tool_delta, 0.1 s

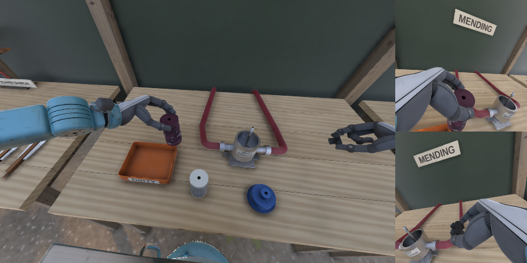R 397 327 251, -78 57 26, 32 0 95, 17, tips 15 24 124, 15 67 126, 7 45 64. L -86 309 315, 81 58 -4, -6 1 -100, 48, tips 15 -14 124, 21 -77 126, 4 -78 125. Base. Camera 523, 0 76 65, 100 0 0

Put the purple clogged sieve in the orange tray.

R500500500500500500485t500508498i501491498m500500500 L459519471497500501485t501481497i499514498m500507499 B500500500
